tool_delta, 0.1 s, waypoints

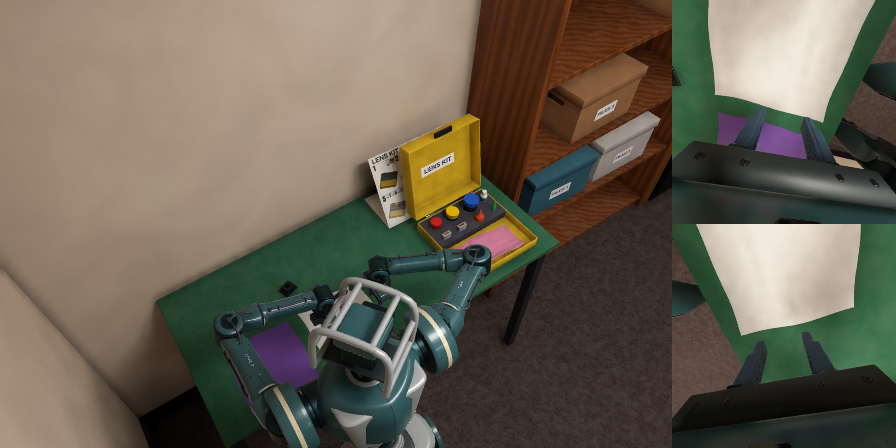R 25 1653 1035, -4 100 8, -49 -9 86, 50. L -150 1654 934, -6 100 7, 51 9 -86, 50. Base. Camera 1764, -5 77 64, 100 7 0

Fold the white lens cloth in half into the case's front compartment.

R509526572510500501500 L491474572490500502500 B500500500
